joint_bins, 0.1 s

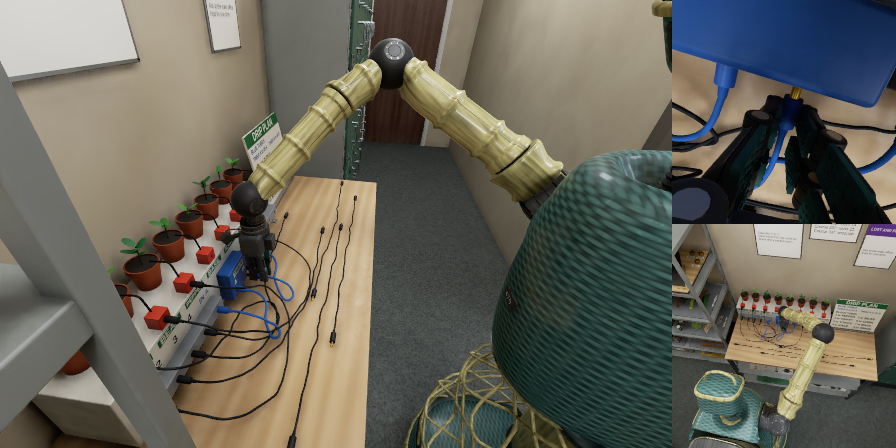R joints 124 19 36 95 -53 -53 44, 789 -103 58, 0 0 -100, 5 -100 0, 15. Torso joints 563. Base. Camera 488 494 652, 13 -82 -55, -98 -17 3

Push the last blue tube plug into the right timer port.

127 128 128 126 129 127 127 1 128 128 128 128
